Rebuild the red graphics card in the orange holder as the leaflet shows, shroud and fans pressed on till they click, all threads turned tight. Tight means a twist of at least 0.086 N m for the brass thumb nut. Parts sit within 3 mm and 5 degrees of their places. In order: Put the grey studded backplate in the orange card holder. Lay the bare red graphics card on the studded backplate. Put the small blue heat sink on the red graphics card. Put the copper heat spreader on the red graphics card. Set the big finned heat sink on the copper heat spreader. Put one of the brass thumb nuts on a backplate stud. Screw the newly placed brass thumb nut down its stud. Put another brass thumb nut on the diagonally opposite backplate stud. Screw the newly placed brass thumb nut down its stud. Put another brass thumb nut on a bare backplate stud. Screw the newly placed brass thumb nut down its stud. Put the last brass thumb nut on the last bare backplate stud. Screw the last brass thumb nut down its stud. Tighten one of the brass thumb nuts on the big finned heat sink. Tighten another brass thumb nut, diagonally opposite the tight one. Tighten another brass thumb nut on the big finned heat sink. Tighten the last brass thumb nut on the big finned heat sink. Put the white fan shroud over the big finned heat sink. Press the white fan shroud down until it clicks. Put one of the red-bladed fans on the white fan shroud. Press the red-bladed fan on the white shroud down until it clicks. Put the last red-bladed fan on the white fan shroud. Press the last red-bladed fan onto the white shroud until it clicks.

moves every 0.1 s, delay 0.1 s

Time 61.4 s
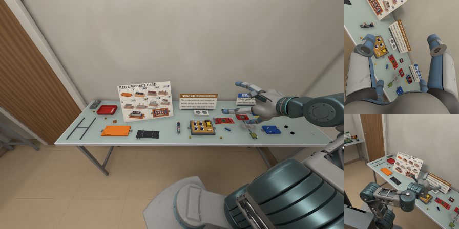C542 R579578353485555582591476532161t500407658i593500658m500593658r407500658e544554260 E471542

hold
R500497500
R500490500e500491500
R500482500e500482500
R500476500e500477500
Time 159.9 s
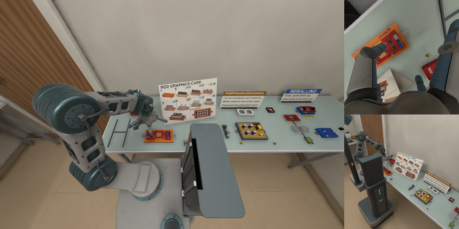C552 R459660356494598519475480595119t500436663i627500635m500573663r392500651e437552293 E410552

R461473524517483500500r504500502
R461475525517483500500t500501500i501500499
R461479528516483498500r504500502
R461486532515482497500i501500499r504500502
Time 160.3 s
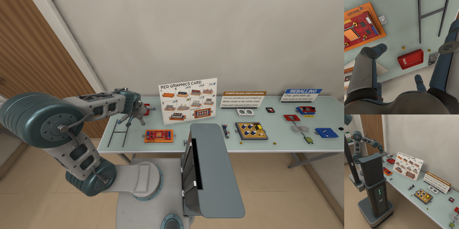C552 R443649366487591540453459578116t500437663i628500634m500571664r397500653e433550284 E410552

R462496536512482495500
R464506540510483494500t500501500i501500499r504500502
R467513542506483493500r504500502
R469518542503484492500i501500499
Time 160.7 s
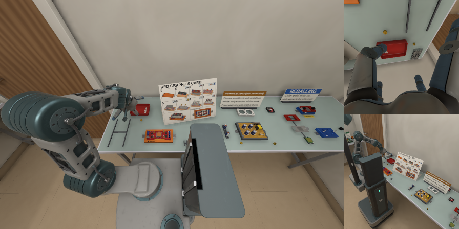C552 R427646381481584551433451555115t500437663i629500633m500571664r400500655e431552289 E410552

R470520542499484490500r504500502
R470522542495484488500i501500499r504500502
R471523542491484487500
R471523542487484487500i501500499r504500502e482534559
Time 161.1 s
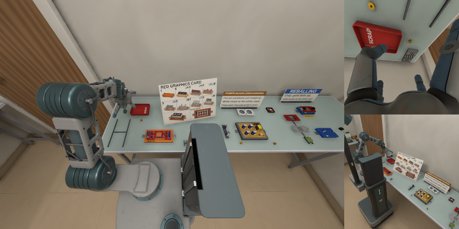C552 R414654399481587545415462537115t500438663i629500633m500571664r405500657e428558309 E410552

R471523542485484487500r504500502e481538563
R470523541485484488500i501500499
R472521540485484489500r504500501
R474519536486485491500i501500499r504500501
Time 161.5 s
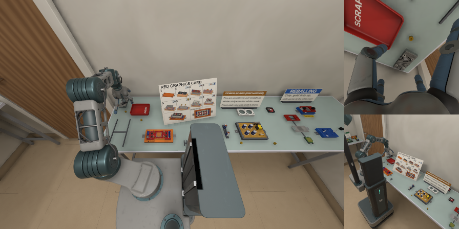C552 R402664415490597522403486521115t500438663i630500632m500571664r409500659e421573336 E410552

R477516530488487493500r504500501
R482512523491490496500i501500499r504500501
R488508515494493498500r504500501
R494503507r504500501
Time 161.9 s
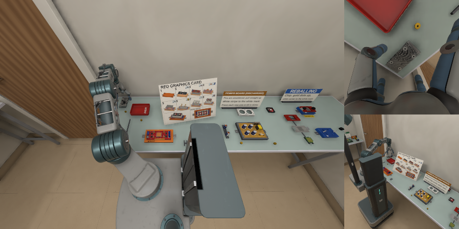C552 R393671427499600502400499504115t500438663i631500631m500571664r413500660e417594358 E410552

Rr504500501
Rr504500501
Rr504500501
Rr504500501
